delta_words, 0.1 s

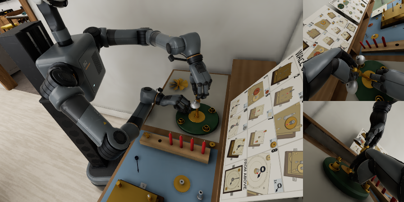R 97 587 566, 63 70 -33, 62 -71 -33, 12, tips 17 33 123, 25 61 124, 6 61 124, -13 40 67. L 138 468 540, 0 100 -2, -33 1 95, 14, tips 17 -31 123, 25 -61 124, 6 -61 125, -13 -42 57. Base. Camera 629, -9 66 75, 99 14 0

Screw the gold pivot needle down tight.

R down 5 near 1 tipleft 1 open 14t499486502i500500500m500500500r500500500 L right 0 ccw 1t500501500i500499500m500499500r500501500 B500500500
